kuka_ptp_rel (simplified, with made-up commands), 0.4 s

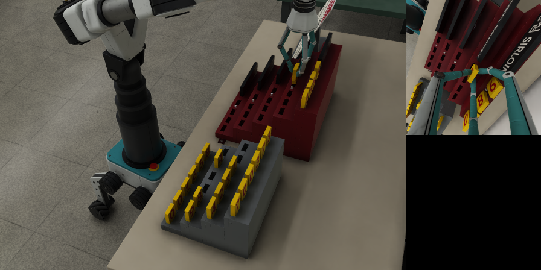R joints 122 4 -107 81 119 -80 62, 615 101 986, 0 0 -100, 99 15 0, 16, tips 0 -11 201, 13 8 199, -14 8 200. Torso joints 271. Base. Camera 984 -941 1772, -41 59 -70, 85 53 -5

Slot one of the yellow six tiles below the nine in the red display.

PTP_REL {A1 -0.93, A2 0.29, A3 -0.43, A4 1.04, A5 -0.91, A6 1.06, A7 0.12}
GRIP(1.1)
